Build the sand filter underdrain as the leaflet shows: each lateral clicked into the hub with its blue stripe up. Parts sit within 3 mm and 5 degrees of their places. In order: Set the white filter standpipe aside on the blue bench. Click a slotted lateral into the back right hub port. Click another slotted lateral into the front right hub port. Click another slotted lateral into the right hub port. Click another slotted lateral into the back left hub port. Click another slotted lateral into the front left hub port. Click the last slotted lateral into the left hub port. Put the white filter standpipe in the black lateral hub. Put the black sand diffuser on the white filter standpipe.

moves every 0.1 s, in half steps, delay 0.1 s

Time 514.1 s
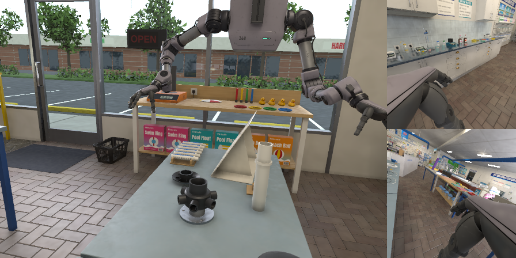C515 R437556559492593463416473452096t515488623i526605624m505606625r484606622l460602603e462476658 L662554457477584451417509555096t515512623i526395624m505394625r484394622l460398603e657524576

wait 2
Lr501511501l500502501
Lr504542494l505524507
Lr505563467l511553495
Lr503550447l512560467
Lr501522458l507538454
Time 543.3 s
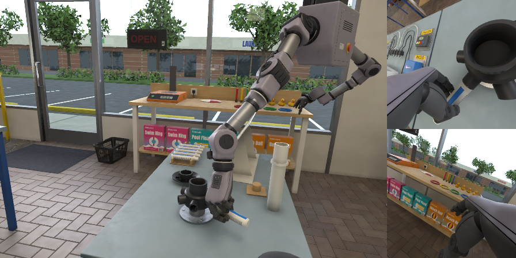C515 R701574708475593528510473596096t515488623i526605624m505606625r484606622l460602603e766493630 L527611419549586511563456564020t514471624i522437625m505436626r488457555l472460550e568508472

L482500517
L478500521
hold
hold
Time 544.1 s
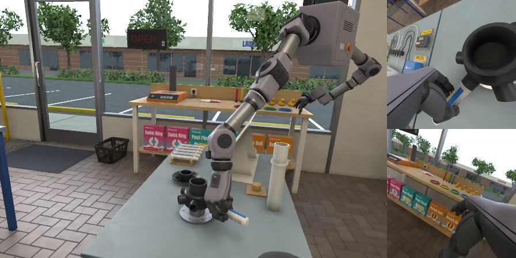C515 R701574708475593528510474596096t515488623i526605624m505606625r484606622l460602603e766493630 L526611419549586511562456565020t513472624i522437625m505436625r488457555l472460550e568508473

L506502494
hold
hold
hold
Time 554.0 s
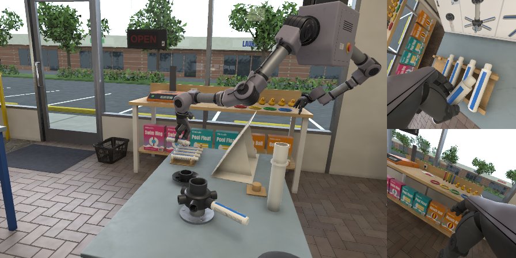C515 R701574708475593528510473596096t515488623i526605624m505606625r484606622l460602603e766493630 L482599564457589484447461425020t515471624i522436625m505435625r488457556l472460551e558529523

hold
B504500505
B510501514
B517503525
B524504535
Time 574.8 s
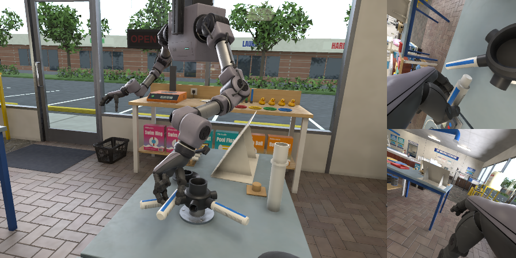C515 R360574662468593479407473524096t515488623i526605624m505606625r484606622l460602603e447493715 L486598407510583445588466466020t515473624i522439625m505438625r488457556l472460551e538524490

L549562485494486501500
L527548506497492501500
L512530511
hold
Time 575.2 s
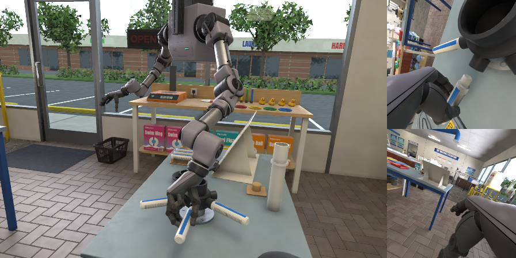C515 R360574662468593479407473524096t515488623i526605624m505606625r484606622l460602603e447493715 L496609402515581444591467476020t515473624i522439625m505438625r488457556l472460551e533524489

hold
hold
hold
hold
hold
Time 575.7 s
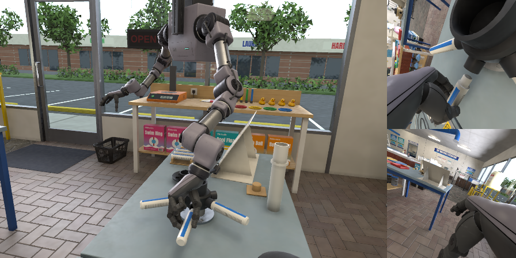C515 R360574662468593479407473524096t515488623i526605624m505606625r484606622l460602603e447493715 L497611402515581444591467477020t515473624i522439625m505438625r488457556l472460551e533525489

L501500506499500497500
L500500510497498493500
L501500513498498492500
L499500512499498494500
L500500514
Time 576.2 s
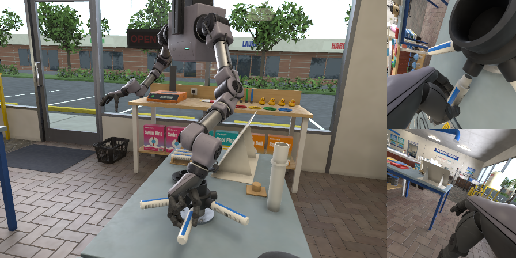C515 R360574662468593479407473524096t515488623i526605624m505606625r484606622l460602603e447493715 L497611404519580443590463478020t515473624i522439625m505438625r488457556l472460551e534526491

L502500518
L505500521
L507500519
L505500518
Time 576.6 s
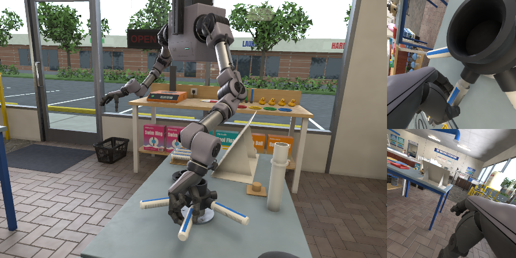C515 R360574662468593479407473524096t515488623i526605624m505606625r484606622l460602603e447493715 L497611408520580443590462478020t515473624i522439625m505438625r488457556l472460551e538527494

L504500519
L504500519
L504500519
L506504523
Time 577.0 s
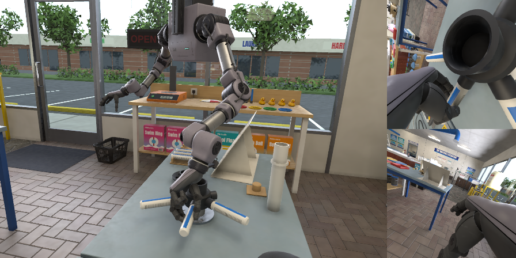C515 R360574662468593479407473524096t515488623i526605624m505606625r484606622l460602603e447493715 L498610411520580443590462478020t514473624i522438625m505437625r488457556l472460551e542528497

L507506529i499513495m500517491
L508506527i499515495m500515493
L506504523
L503504514
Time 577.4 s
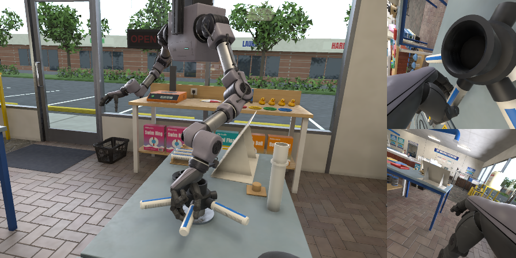C515 R360574661468592479407473524096t515488623i526605624m505606625r484606622l460602603e447493715 L498610412519579442590463479020t512472624i522438625m505437626r488457556l472460551e544528498

L499504504
L498504496
L497502491
L497500491
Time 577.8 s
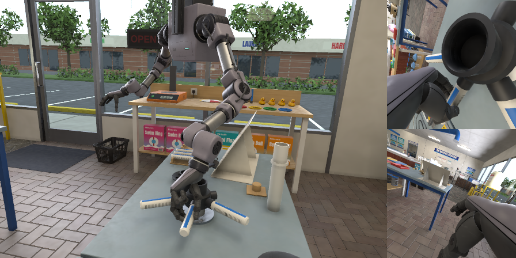C515 R360574662468593479407473524096t515488623i526605624m505606625r484606622l460602603e447493715 L498611411519580443590463478020t513473624i522438626m505437625r488457556l472460551e542528497

L498500492
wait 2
L501500496t502484495i499507497m500507497
L501500498t499500500i500501500m500501500
Lt500501500i500499500m500499500
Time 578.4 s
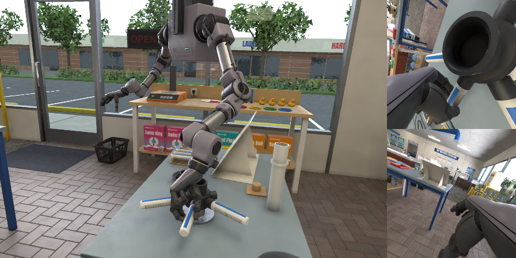C515 R360574662468593479407473524096t515488623i526605624m505606625r484606622l460602603e447493715 L498611411520580443590462478020t514473624i522438625m505437625r488457556l472460551e542528496

hold
Lt501500500i500499500m500499500
Li500499500m500499500
Lt500504500i500495500m500495500
L500500500t500506500i501492500m500492500r500502504l500501504
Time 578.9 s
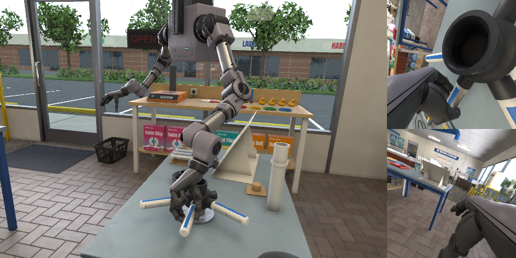C515 R360574662468593479407473524096t515488623i526605624m505606625r484606622l460602603e447493715 L498611411520580443590462478025t514475624i522436626m505435625r488457556l472460551e542528496

Lt501504500m500494500r500501505
L498494506t501500500m500498500r500501505l500501504
L494482515i500499500r500501505l500501504
L490466525r500501505l500501504
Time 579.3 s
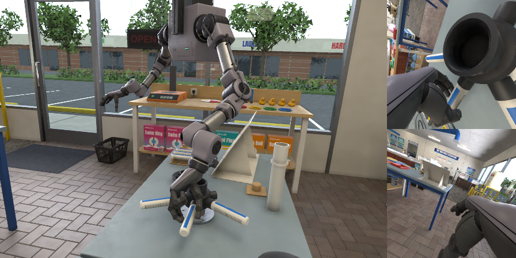C515 R360574662468593479407473524096t515488623i526605624m505606625r484606622l460602603e447493715 L498610411520580443590462478036t515479624i523428626m505428625r488458561l473461555e542528497

L488454533500502500500t500499500r500501504l500501503
L479448546502508501500l500501502
L465448566505516503500
L455456581507524507500
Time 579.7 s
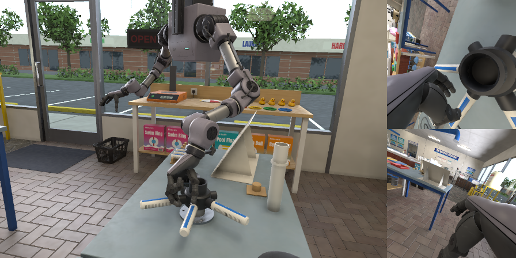C515 R360574662468593479407474524096t515488623i526605624m505606625r484606622l460602603e447493715 L494600420517580443589463475034t515478624i523428626m505429625r489460566l473462559e551526499

L453466591510532510500
L457478596512536511500
L461486597512536511500
L467494599515536510500
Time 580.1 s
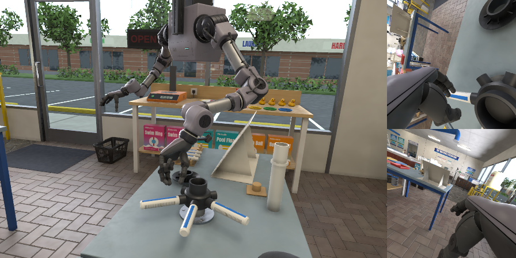C515 R360574662468593479407474524096t515488623i526605624m505606625r484606622l460602603e447493715 L484594438500584446583471453034t515478624i523428626m505429625r489460566l473462559e560523502

L475498601517536511500
L481502603517536511500
L487504602517536511500
L487504605517536511500
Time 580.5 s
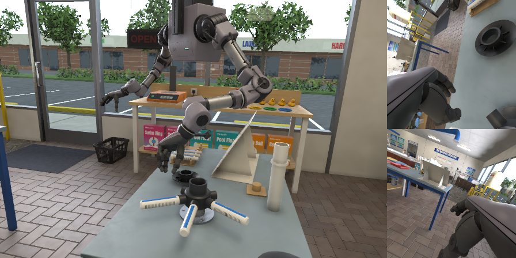C515 R360574662468593479407473524096t515488623i526605624m505606625r484606622l460602603e447493715 L479593460482588457571482432034t515478624i523428626m505429625r489460566l473462559e565523506

L491504605518536510500
L495504603520536509500
L497504601520536509500
L496502599522536507500
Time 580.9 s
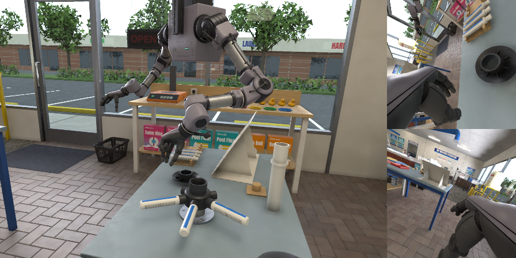C515 R360574662468593479407473524096t515488623i526605624m505606625r484606622l460602603e447493715 L477594482467591474552495415034t515478624i523428626m505429625r489460566l473462559e568523511

L498504600522534507500
L498506600523534506500
L498510600523534506500
L498512600524534504500
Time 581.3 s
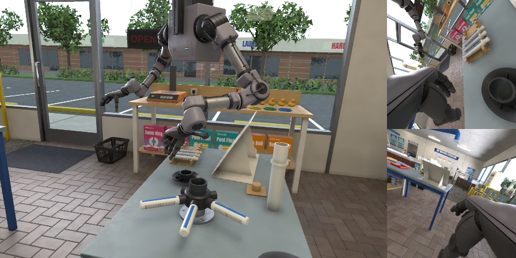C515 R360574662468593479407473524096t515488623i526605624m505606625r484606622l460602603e447493715 L476595503459591496531510405034t515478624i523428626m505429625r489460566l473462559e567527518

L500514599525534502500
L509516593525534502500
L520520591525534502500
L540522587525532502500
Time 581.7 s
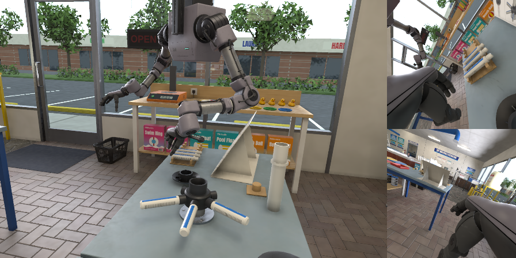C515 R360574662468593479407473524096t515488623i526605624m505606625r484606622l460602603e447493715 L477598523459589521507526404034t515478624i523428626m505429625r489460566l473462559e560534529

L558524583527530504500
L569526573527526504500
L572530565524524504500
L559534552519516503500
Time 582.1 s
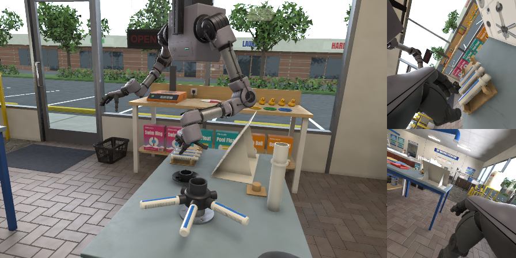C515 R360574662468593479407473524096t515488623i526605624m505606625r484606622l460602603e447493715 L490602540463582543488542410034t515478624i523428626m505429625r489460566l473462559e559536537

L537536535512510503500
L517530518506504502500
L504514508
hold
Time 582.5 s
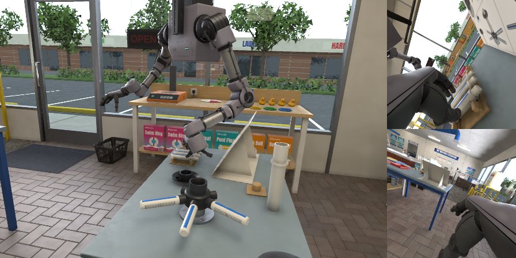C515 R360574662468593479407473524096t515488623i526605624m505606625r484606622l460602603e447493715 L496608547464578552481549415034t515478624i523428626m505429625r489460566l473462559e558537541

L500500500
hold
hold
hold
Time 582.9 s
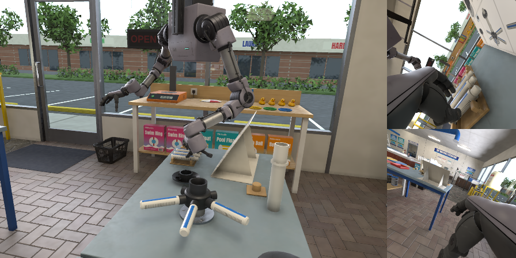C515 R360574662468593479407473524096t515488623i526605624m505606625r484606622l460602603e447493715 L497609547465578552481548414034t515478624i523428626m505429625r489460566l473462559e558537542

hold
L494512506
L488524514
L485528519
L489526517
L491522513
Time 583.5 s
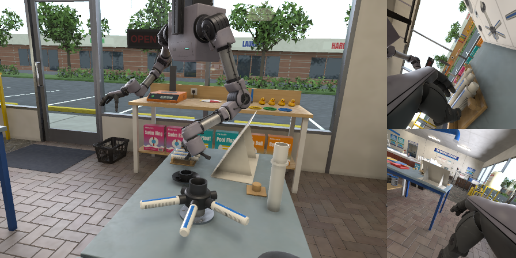C515 R360574662468593479407473524096t515488623i526605624m505606625r484606622l460602603e447493715 L495612550465578552481549415034t515478624i523428626m505429625r489460566l473462559e554539544

L491520513t500498500i500503500m500502500
L490520515t500495500i499506500m500505500
L491518513t500495500i499506500m500505500
L494512508t500495500i499506500m500505500
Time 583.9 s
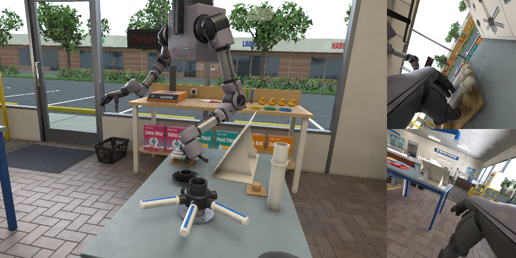C515 R360574662468593479407473524096t515488623i526605624m505606625r484606622l460602603e447493715 L493617552465578552481549415030t515476624i522431626m505431625r489460566l473462559e549540546

L499504502t500496500i499506500m500505500
Lt501500500i500502500m500501500
Lt501489497i499507498m500506498r500500499l500500499
Lt502477492i499512495m500511495r500500497l500500497
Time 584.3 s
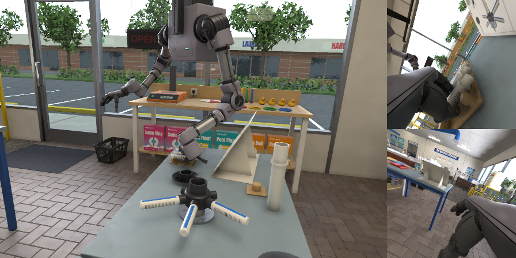C515 R360574662468593479407473524096t515488623i526605624m505606625r484606622l460602603e447493715 L492618554465578552481548415023t515473625i522436626m505434626r489460566l473462559e548541547

Lt503470488i499516494m500515493
L501496498r500500497
L501482498t504471488i499517494m500516493r500500497l500500498
L501466498t504471489l500500498
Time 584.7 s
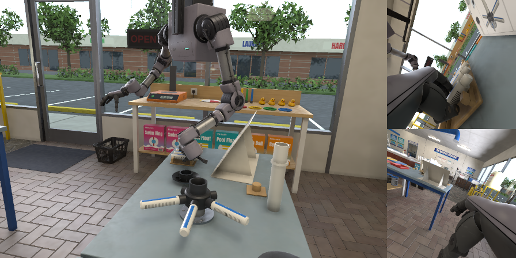C515 R360574662468593479407473524096t515488623i526605624m505606625r484606622l460602603e447493715 L492618554465578552481548414019t515470624i522437625m505435625r489460563l473462557e548541547

L497450498497494498500r500500497l500500498
L493442496492486497500l500499498
L490450493491476496500r500499497l500499498
L488464489487468494500
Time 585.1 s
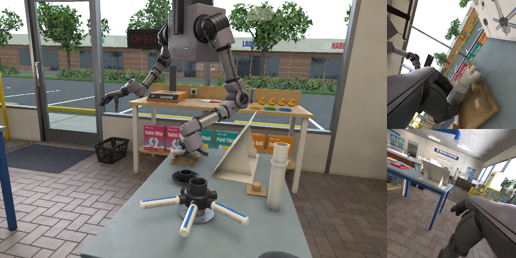C515 R360574662468593479407473524096t515488623i526605624m505606625r484606622l460602603e447493715 L491609553464580548486546412019t515470624i522437625m505435625r489460559l473462554e555538549

L486474485487462494500r500499498l500499498
L487478484486462495500
L489480481486462495500
L489480478488460497500r500499499l500499499
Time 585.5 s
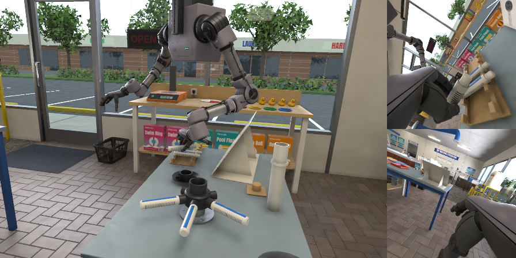C515 R360574662468593479407474524096t515488623i526605624m505606625r484606622l460602603e447493715 L488603549458585530510538408019t515470624i522437625m505435625r488458557l472461552e566532551

L488480475489460495500
L490480472489460495500
L491480470489460495500
L495480468491460496500
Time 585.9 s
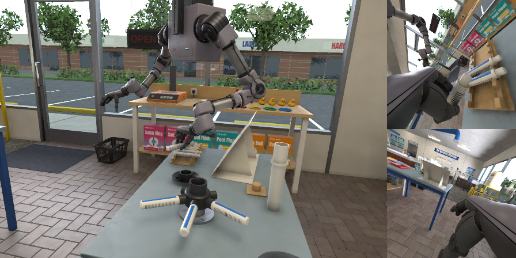C515 R360574662468593479407474524096t515488623i526605624m505606625r484606622l460602603e447493715 L486599543456589511536529412019t515470624i522437625m505435625r488457556l472460551e574527553

L499482466491460496500
L501482460489460495500
L504484459489460495500
L506484456489460495500
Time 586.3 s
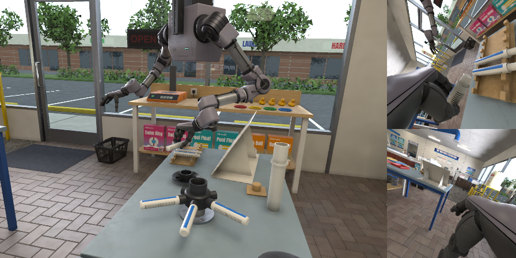C515 R360574662468593479407474524096t515488623i526605624m505606625r484606622l460602603e447493715 L485595536459591493561522424019t515470624i522437625m505435625r488457556l472460551e580521556

L511484452490460493500
L512486450490460493500
L516486448490458493500
L519488447492460494500
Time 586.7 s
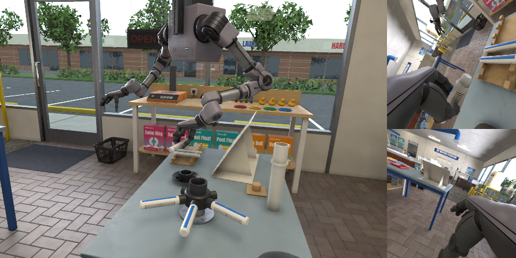C515 R360574662468593479407474524096t515488623i526605624m505606625r484606622l460602603e447493715 L488591525467592477581515443019t515470624i522437625m505435625r488457556l472460551e584517560

L520488446492460494500
L521490444490460493500
L521492447491458492500
L523492448493458493500
